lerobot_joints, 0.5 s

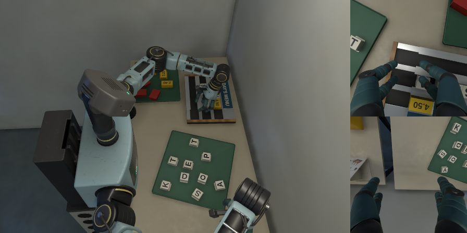R joints 121 60 -96 106 111 -106 -42, 427 -262 302, 0 0 -100, 0 100 0, 112, tips 19 -66 131, 19 66 131, -19 66 131, -19 -66 131. L joints 78 63 -85 83 95 -103 -62, 433 385 79, -36 -5 -93, -13 99 0, 43, tips 19 30 131, 19 -30 131, -19 -31 131, -19 30 131. Torso joints 682. Base. Camera 225 -491 1162, 5 60 -80, 100 -8 0
{"right_j1.pos": 120.8, "right_j2.pos": 60.0, "right_j3.pos": -95.7, "right_j4.pos": 105.7, "right_j5.pos": 110.8, "right_j6.pos": -105.9, "right_j7.pos": -42.1, "right_grip.pos": 100, "right_thumb_x.pos": 18.6, "right_thumb_y.pos": -65.9, "right_thumb_z.pos": 131.1, "right_index_x.pos": 18.6, "right_index_y.pos": 65.8, "right_index_z.pos": 131.2, "right_middle_x.pos": -18.6, "right_middle_y.pos": 65.7, "right_middle_z.pos": 131.2, "right_ring_x.pos": -18.6, "right_ring_y.pos": -65.7, "right_ring_z.pos": 131.2, "left_j1.pos": 77.8, "left_j2.pos": 63.3, "left_j3.pos": -84.8, "left_j4.pos": 82.7, "left_j5.pos": 94.8, "left_j6.pos": -102.6, "left_j7.pos": -62.3, "left_grip.pos": 39, "left_thumb_x.pos": 18.6, "left_thumb_y.pos": 29.6, "left_thumb_z.pos": 131.5, "left_index_x.pos": 18.6, "left_index_y.pos": -29.8, "left_index_z.pos": 131.2, "left_middle_x.pos": -18.6, "left_middle_y.pos": -30.6, "left_middle_z.pos": 131.4, "left_ring_x.pos": -18.6, "left_ring_y.pos": 30.1, "left_ring_z.pos": 131.0, "t1.pos": 682.2, "forward.pos": 0.0, "left.pos": 0.0, "turn_left.pos": 0.0}

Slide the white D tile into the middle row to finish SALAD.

{"right_j1.pos": 120.8, "right_j2.pos": 60.0, "right_j3.pos": -95.7, "right_j4.pos": 105.8, "right_j5.pos": 110.8, "right_j6.pos": -105.8, "right_j7.pos": -42.1, "right_grip.pos": 100, "right_thumb_x.pos": 18.6, "right_thumb_y.pos": -65.8, "right_thumb_z.pos": 131.2, "right_index_x.pos": 18.6, "right_index_y.pos": 65.7, "right_index_z.pos": 131.2, "right_middle_x.pos": -18.6, "right_middle_y.pos": 65.7, "right_middle_z.pos": 131.2, "right_ring_x.pos": -18.6, "right_ring_y.pos": -65.7, "right_ring_z.pos": 131.2, "left_j1.pos": 73.3, "left_j2.pos": 64.7, "left_j3.pos": -81.6, "left_j4.pos": 106.3, "left_j5.pos": 102.5, "left_j6.pos": -91.9, "left_j7.pos": -17.6, "left_grip.pos": 39, "left_thumb_x.pos": 18.6, "left_thumb_y.pos": 29.7, "left_thumb_z.pos": 131.5, "left_index_x.pos": 18.6, "left_index_y.pos": -30.5, "left_index_z.pos": 131.6, "left_middle_x.pos": -18.6, "left_middle_y.pos": -30.1, "left_middle_z.pos": 131.4, "left_ring_x.pos": -18.6, "left_ring_y.pos": 30.0, "left_ring_z.pos": 131.4, "t1.pos": 682.3, "forward.pos": 0.0, "left.pos": 0.0, "turn_left.pos": 0.0}
